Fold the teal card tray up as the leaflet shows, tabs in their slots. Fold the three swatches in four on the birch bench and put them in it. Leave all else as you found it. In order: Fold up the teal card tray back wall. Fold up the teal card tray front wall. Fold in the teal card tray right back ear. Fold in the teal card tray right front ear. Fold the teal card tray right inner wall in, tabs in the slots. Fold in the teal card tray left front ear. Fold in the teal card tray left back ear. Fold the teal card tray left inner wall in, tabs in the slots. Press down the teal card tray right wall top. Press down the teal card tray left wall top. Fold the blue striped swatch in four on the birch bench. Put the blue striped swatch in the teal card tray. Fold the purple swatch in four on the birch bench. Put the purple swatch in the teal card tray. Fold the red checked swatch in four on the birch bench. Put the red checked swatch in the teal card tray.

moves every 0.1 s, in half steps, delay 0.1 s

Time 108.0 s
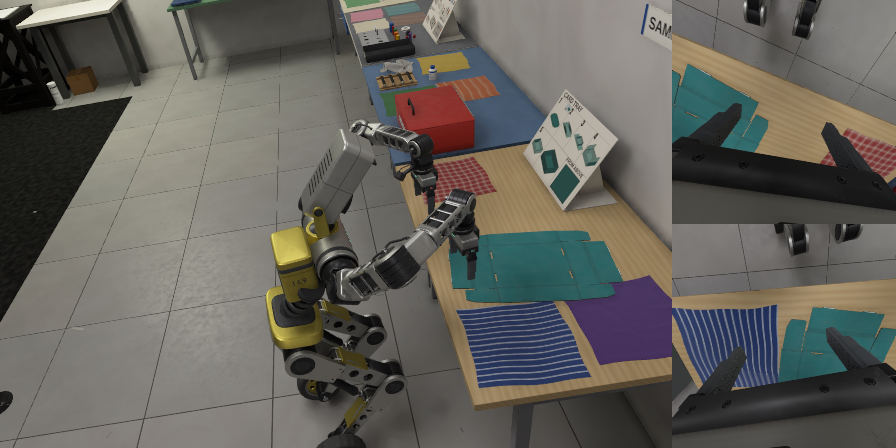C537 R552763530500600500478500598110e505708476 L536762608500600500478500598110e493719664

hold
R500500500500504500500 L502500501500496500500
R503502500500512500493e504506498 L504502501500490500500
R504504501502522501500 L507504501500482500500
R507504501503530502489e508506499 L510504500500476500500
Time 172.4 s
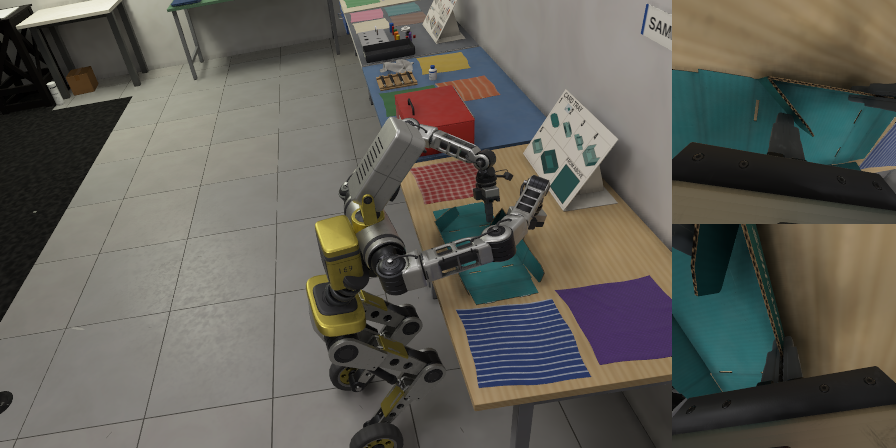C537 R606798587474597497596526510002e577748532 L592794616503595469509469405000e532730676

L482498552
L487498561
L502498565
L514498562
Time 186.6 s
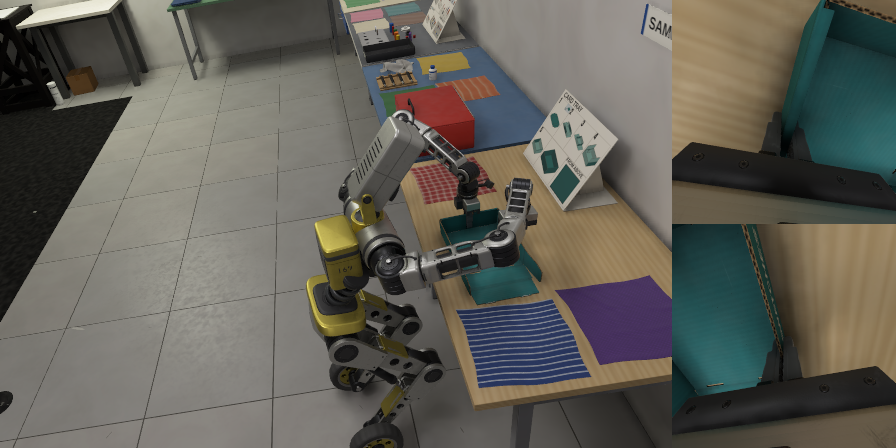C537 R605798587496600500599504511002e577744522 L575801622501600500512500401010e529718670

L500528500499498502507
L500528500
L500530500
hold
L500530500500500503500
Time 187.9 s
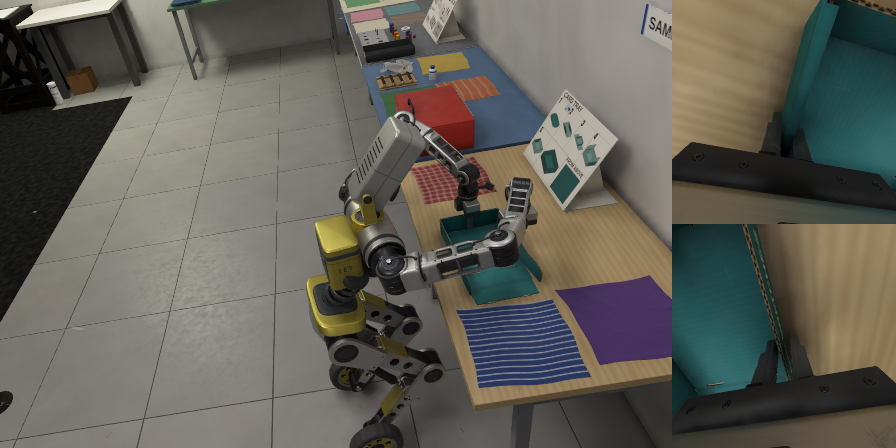C537 R605796587496600500599504511018e576742522 L575802622501600500512500401009e529719671

R501450498500502500495
R505454491504516498500
R509462482507530498496
R513474477508536499500
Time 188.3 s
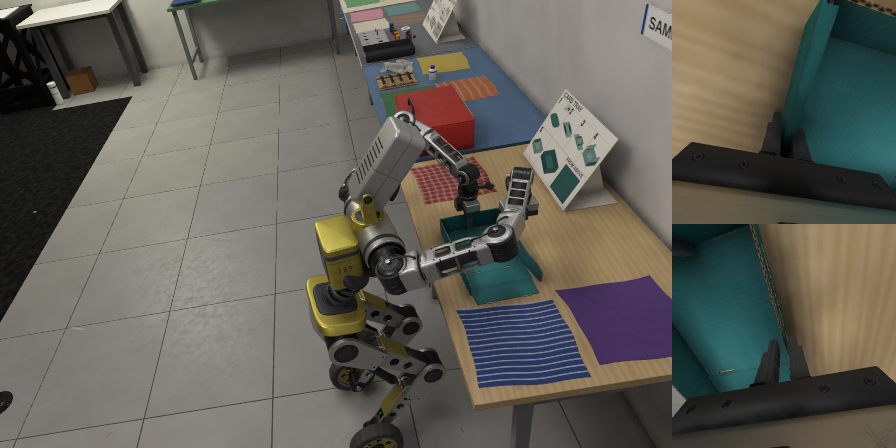C537 R606786585497600502600503503007e575738519 L575802622501600500512500401009e529719671

R512482479508536499500
R513492477508536503500
R513498477506536505500
R513502477505536507500
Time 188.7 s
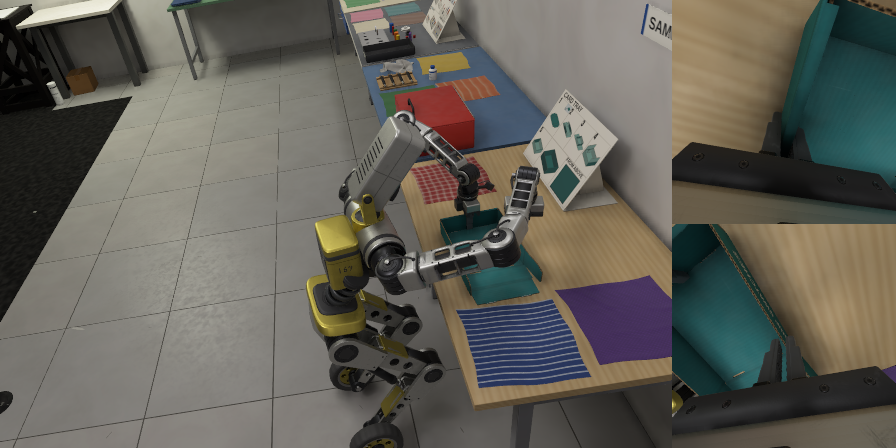C537 R609782580498600509597504476008e574738513 L575802622501600500512500401009e529719671

R513502477505536507503
R515504478505536507503
R516502477505536507500
R516502477507536508496
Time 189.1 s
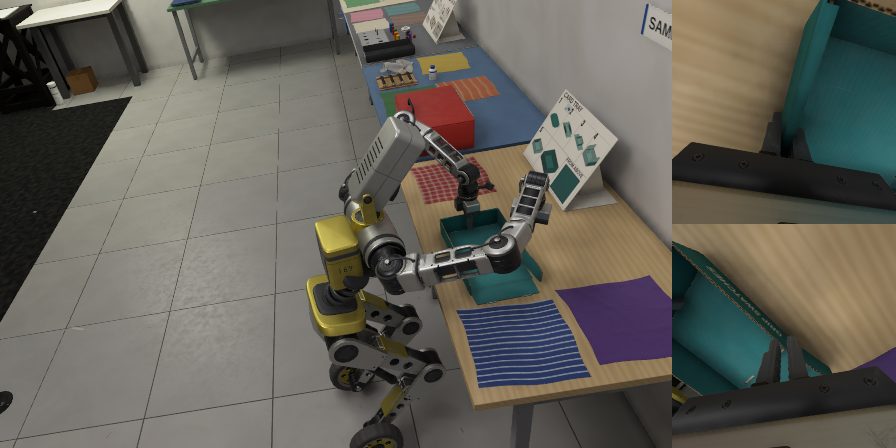C537 R611782576496599514586510451011e574739508 L575802622501600500512500401009e529719671

R514502476507538508500
R513502477504536508500
R513502477505536507495e493496479
R513502474505536507500
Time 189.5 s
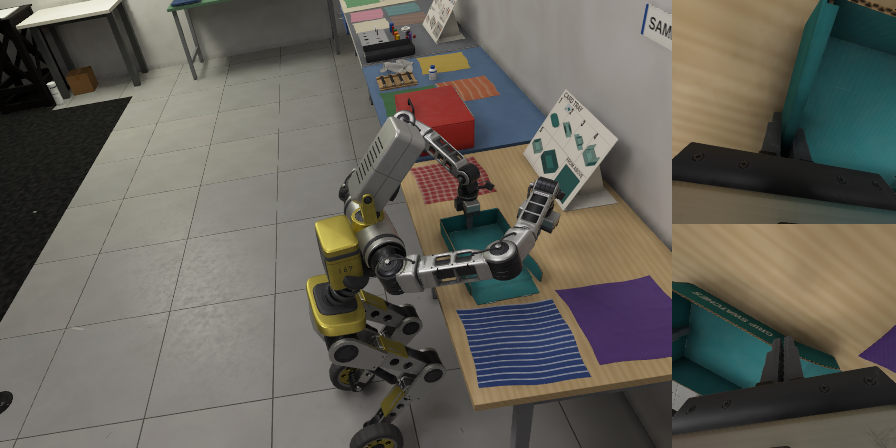C537 R615783570495598519568517429000e572739503 L575802622501600500512500401009e529719671

R511502473505536507500
R513504474505536507500
R511504473505536507500
R508508471505536509500
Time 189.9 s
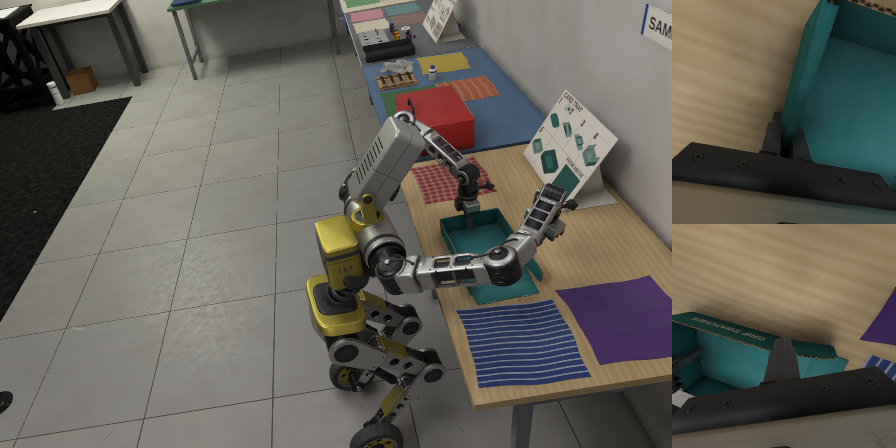C537 R617783564496597524545523414000e571740498 L575802622501600500512500401009e529719671

R504512470505536509500
R502516468506534512500
R501518470506532512500
R502514481503520505500
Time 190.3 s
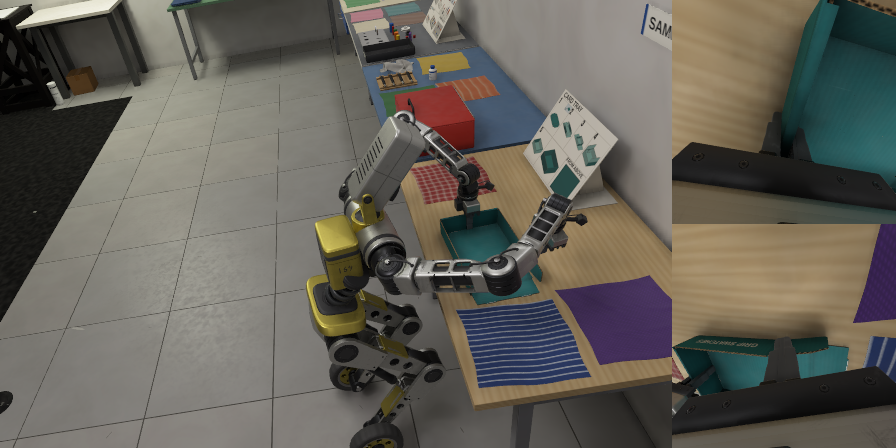C537 R618786558496595530518530406000e568743491 L575802622501600500512500401009e529719671

hold
R500500500500500500500
hold
R500502500
R502516501
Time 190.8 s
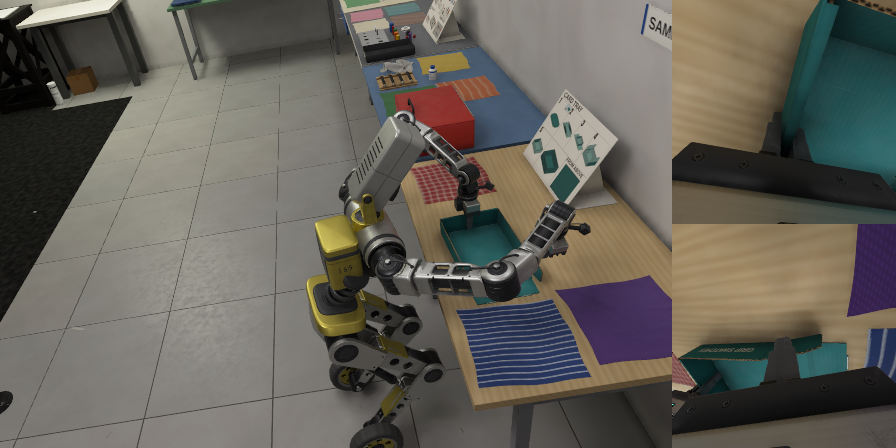C537 R618787556496595531512531406000e568743490 L575802622501600500512500401009e529719671

R502532501
R498538499
R492536494
R479528488
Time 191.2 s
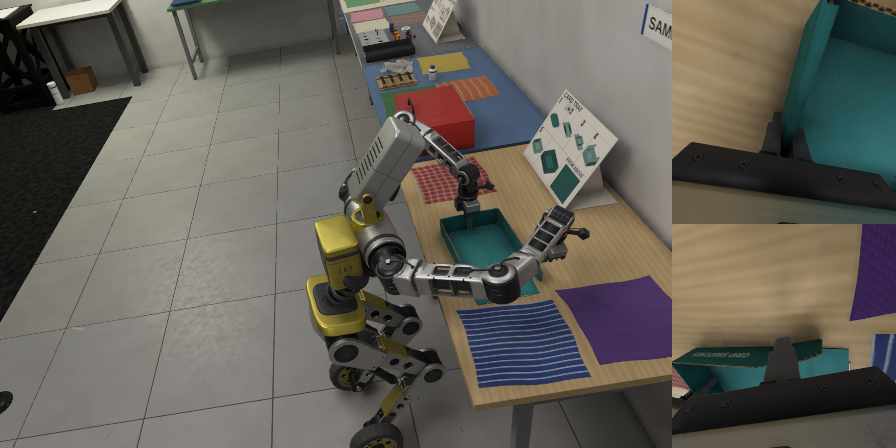C537 R618793556496595531513531406000e568746489 L575802622501600500512500401009e529719671

R465518483
R454508484
R448502492
R445500502
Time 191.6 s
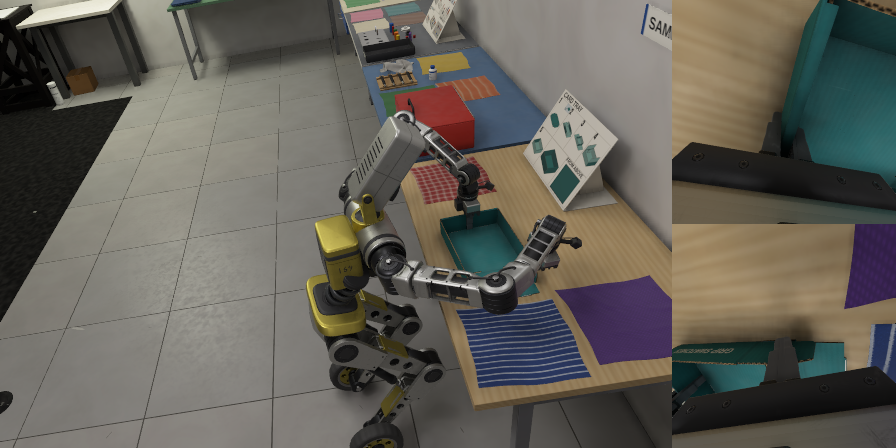C537 R609796553497595531513531406000e563747481 L575802622501600500512500401009e529719671

R443500514e484490482
R447500524
R454500535
R464500545
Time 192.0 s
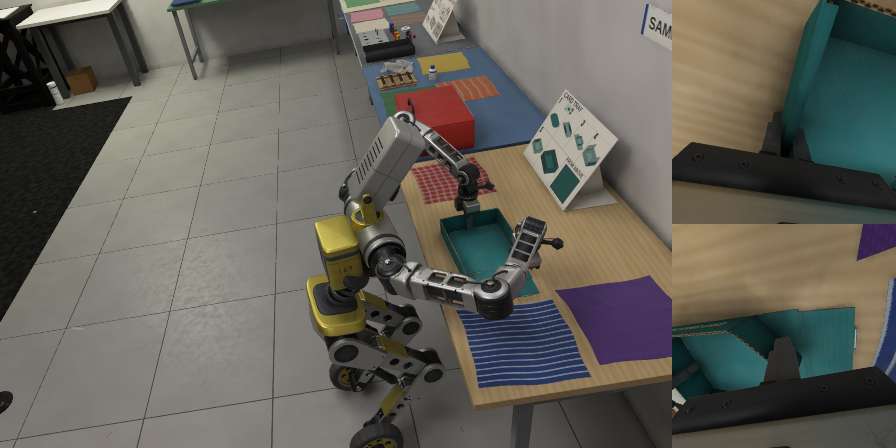C537 R598796556497595531512531406000e561746479 L575802622501600500512500401009e529719671

R472500552
R484500556
R494500559
R508500557
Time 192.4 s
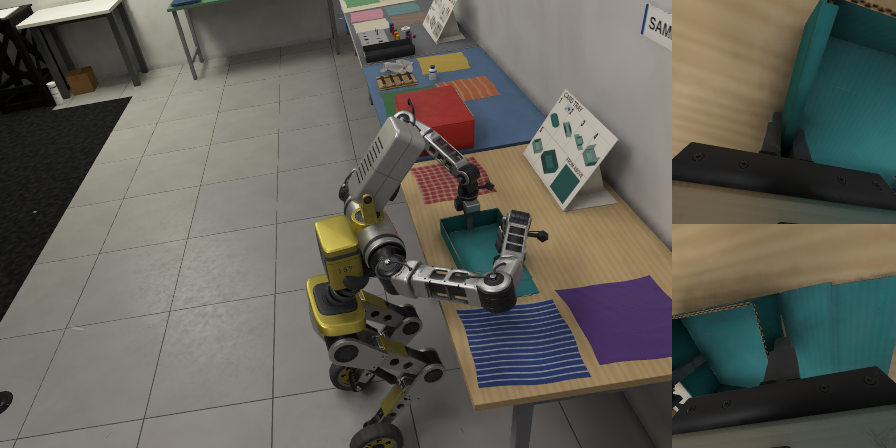C537 R592796568496595531513531406000e566744486 L575802622501600500512500401009e529719671

R517500552
R524500544
R525500536
R524502524
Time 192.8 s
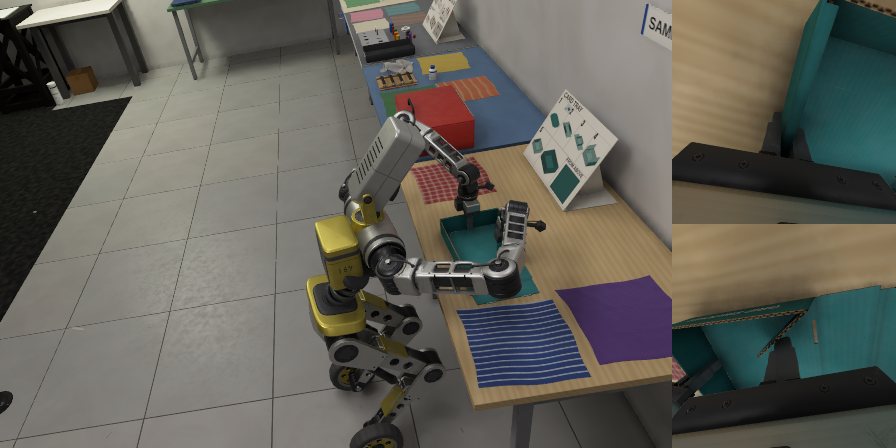C537 R596796578496595531513531406000e571743496 L575802622501600500512500401009e529719671

R522502517
R515500510
R509500505
hold
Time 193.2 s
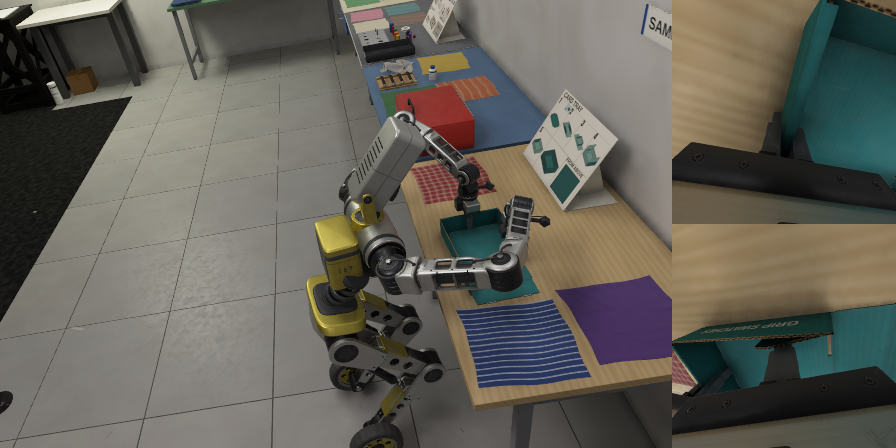C537 R600796582496595531513531406000e572744499 L575802622501600500513500401009e529719671

hold
R502500501
hold
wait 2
R492500494
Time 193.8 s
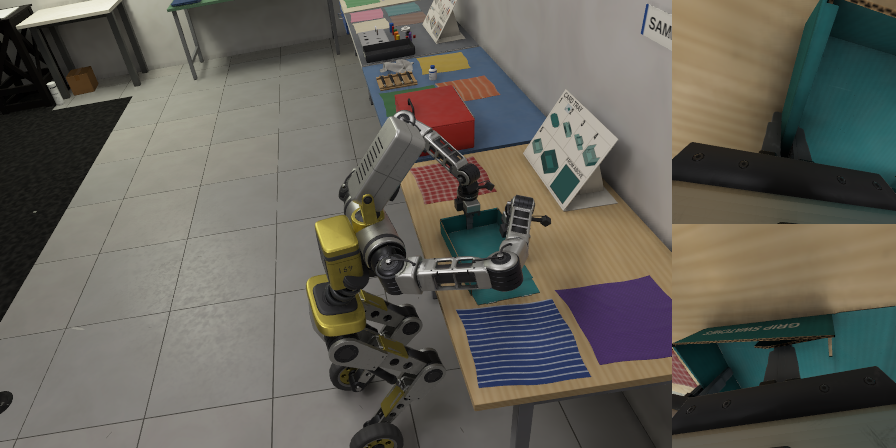C537 R600796582496595531513531406000e572744499 L575802622501600500513500401009e529719671

R481500485
R471502472
R467502458e478494454
R473500448
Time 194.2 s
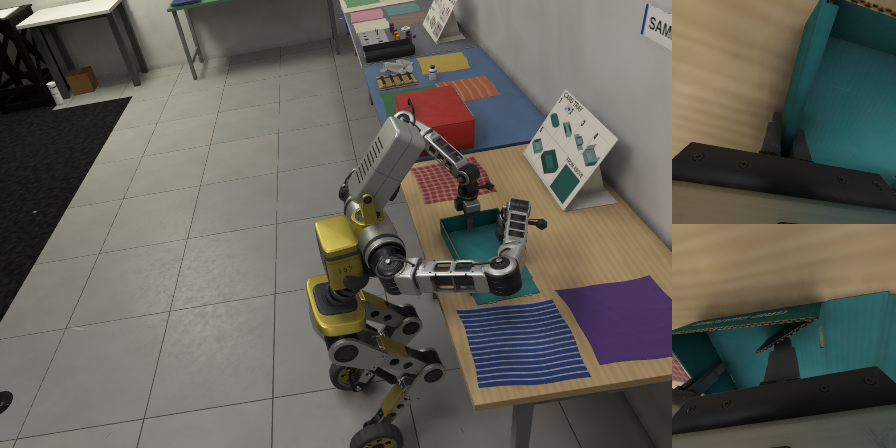C537 R594797576497595531513531406000e569743492 L575802622501600500513500401009e529719671

R483498441
R497498436499500502500
R510496439
R521496445
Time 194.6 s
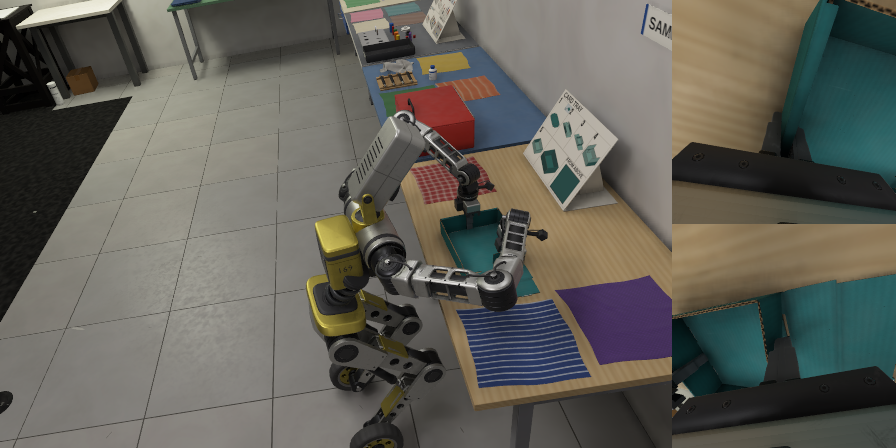C537 R593796563496595531512531406000e563745481 L575802622501600500513500401009e529719671

R522492453
R489486463500500503500
R452478470499500504500
R435476476498500506500
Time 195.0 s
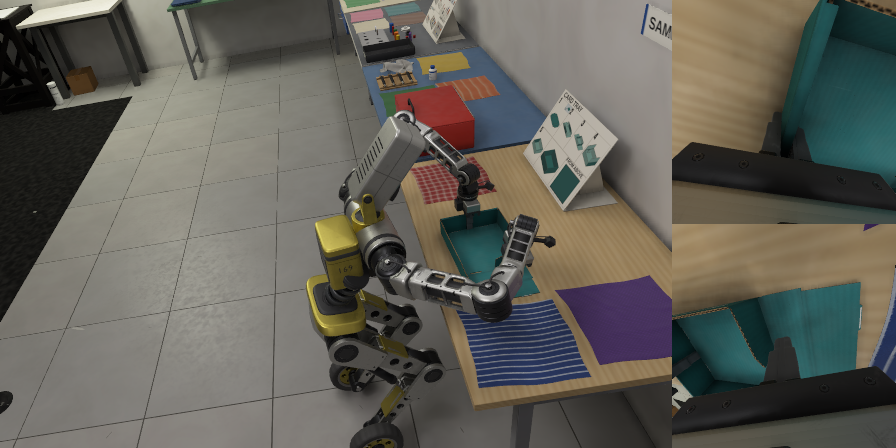C537 R591793554495595531512531406000e558746475 L575802622501600500513500401009e529719671

R431478481498500506500
R427476485499500507500
R426476487499500507500e470494476
R426480490499500507500e471492479
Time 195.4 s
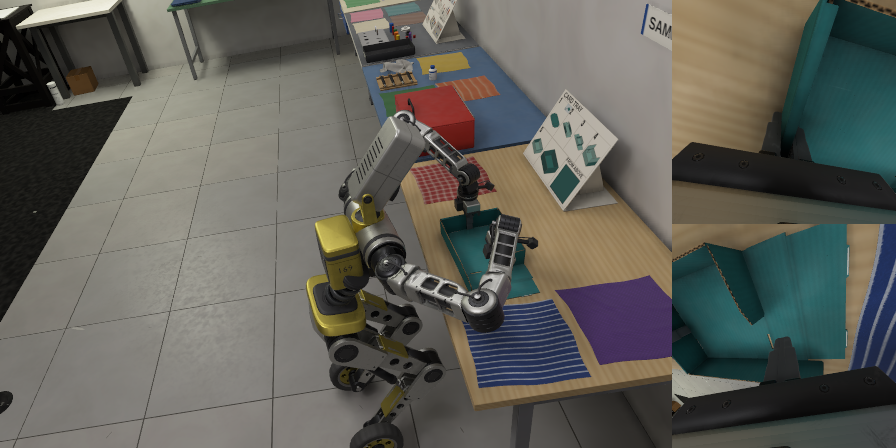C537 R575787550491595530511531406000e551745468 L575802622501600500513500401009e529719671

R426486490498500509500
R423492490497500510500
R424500493500500510500
R428514494500500510500
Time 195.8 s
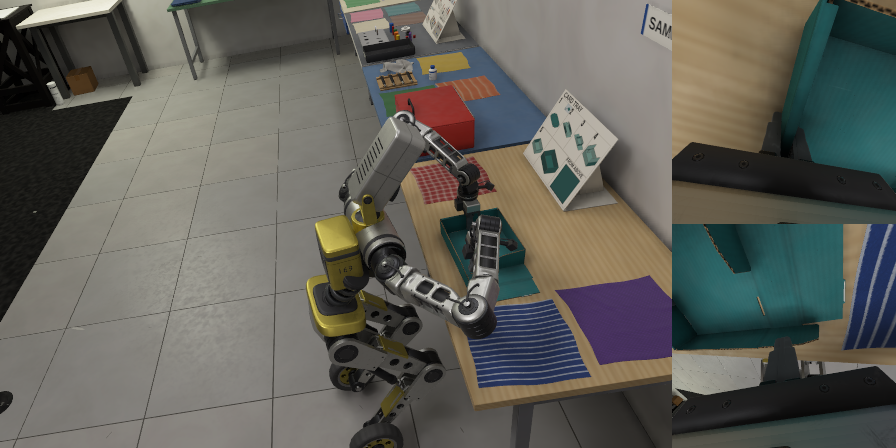C537 R558785548485594529508531405000e545746464 L575802622501600500513500401009e529719671

R440528495498500509500
R466542498
R494548498
R519536495501498498500
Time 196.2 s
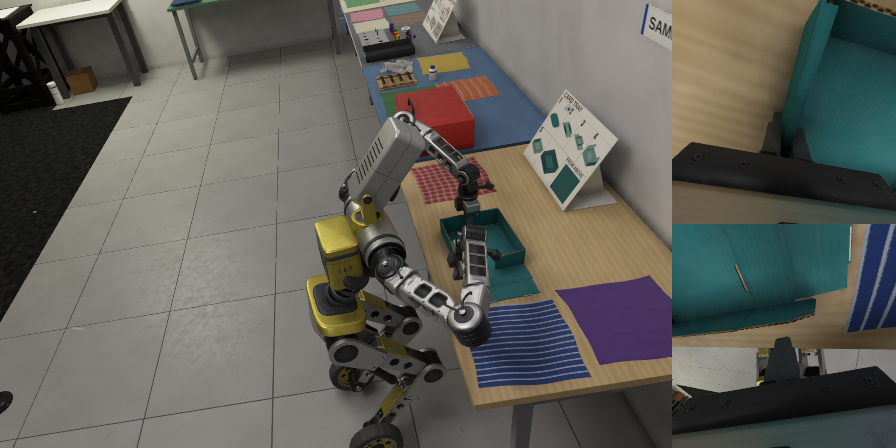C537 R550794547482594528507530405000e543749462 L575802622501600500513500401009e529719671

R537522491501500496500
R552510496501500493500
R559502503502500488500e511490509
R559500516501500486500
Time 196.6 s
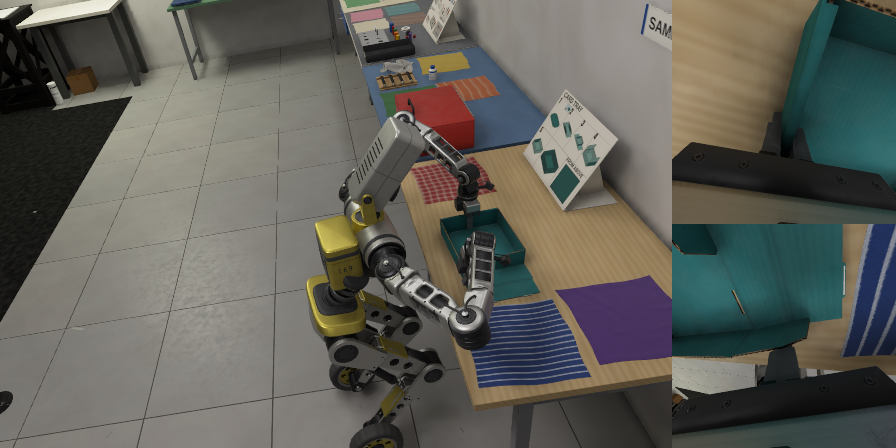C537 R560797546487595529509531405000e544750462 L575802622501600500513500401009e529719671

R554500528501500486500
R546500539502500488500
R538500546502500491500
R527500552502500494500
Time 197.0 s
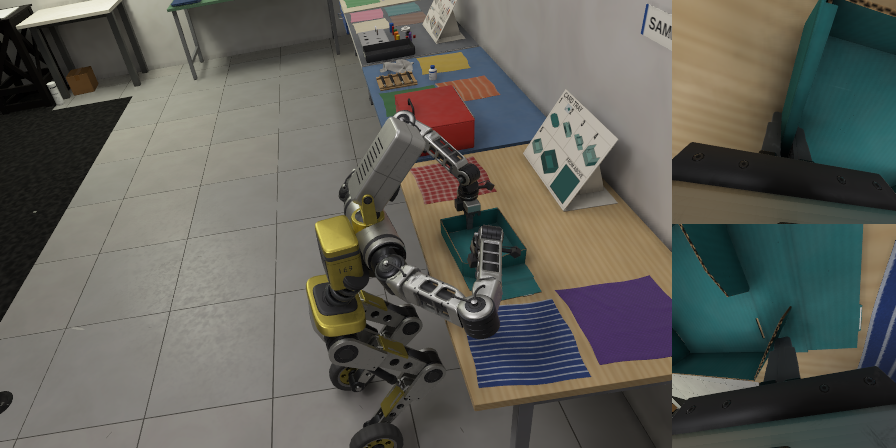C537 R570796554494595530512531406000e552746469 L575802622501600500514500401009e529719670

R516500556
R502500558
R492500558
R480500553
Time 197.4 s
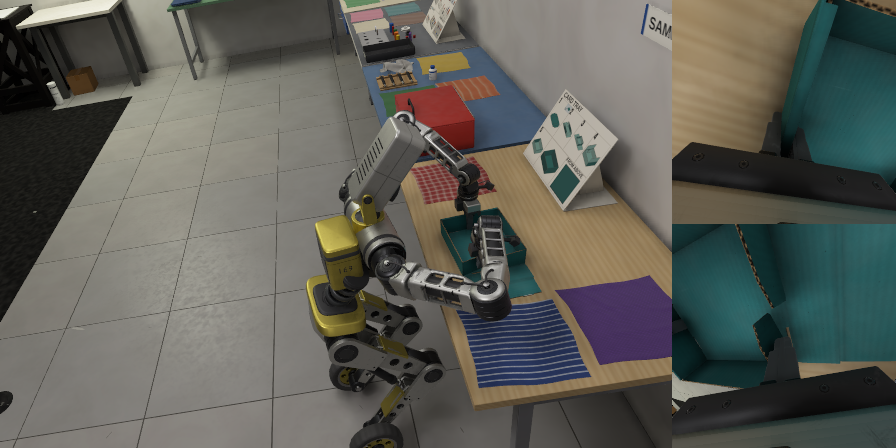C537 R571797567495595531513531406000e561743479 L575802622501600500514500401009e529719670

R471500546
R466500537
R465500528e511482524
R469500519
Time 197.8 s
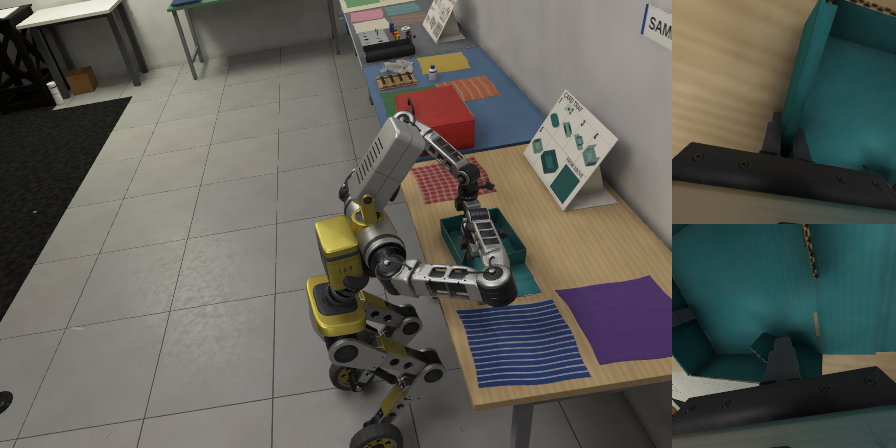C537 R564796575496595531512531406000e565740486 L575802622501600500513500401009e529719671

R473500512
R481500508500500500500
R489500504
R493500502
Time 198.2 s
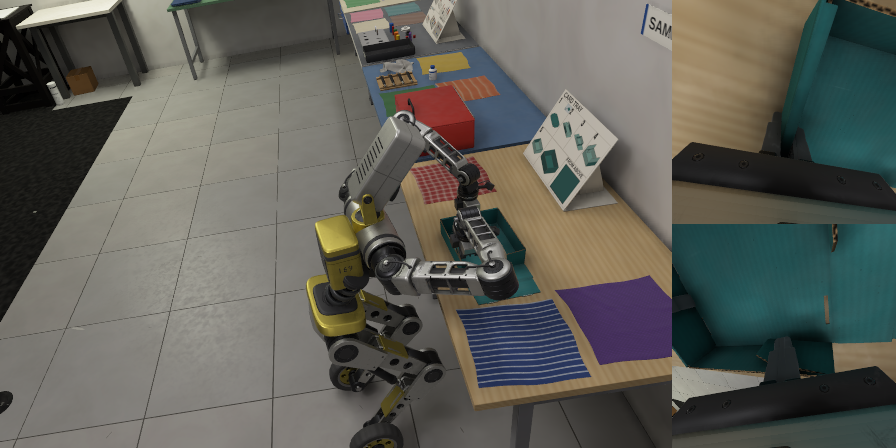C537 R560796577496595531512531406000e566739488 L575802622501600500512500401009e529719671

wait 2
R498500499
R501500498
R511500496
R523500493
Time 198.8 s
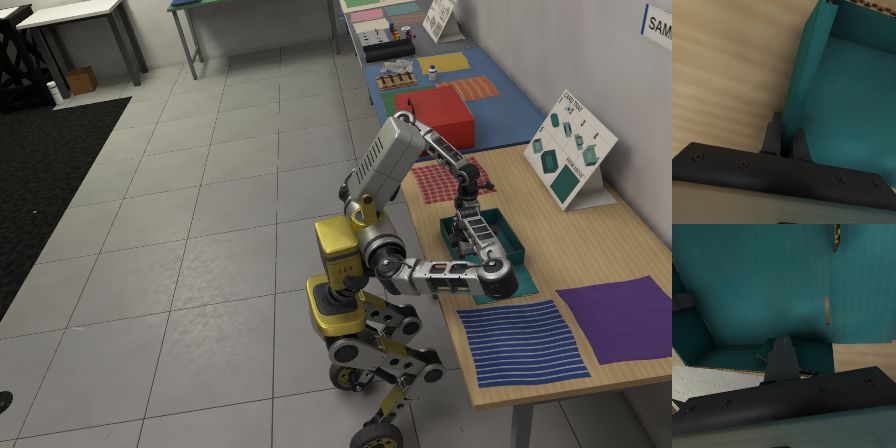C537 R560796577496595531513531406000e565739488 L575802622501600500512500401009e529719671

R537502483
R545502469
R543500455
R534500448
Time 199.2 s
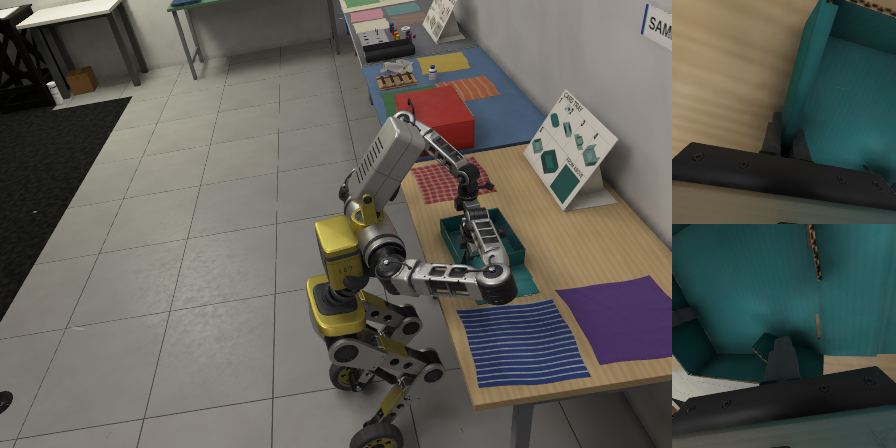C537 R568796572496595531513531406000e563742482 L575802622501600500512500401009e529719671

R522500443
R509498443
R497498446
R493496451500500500500
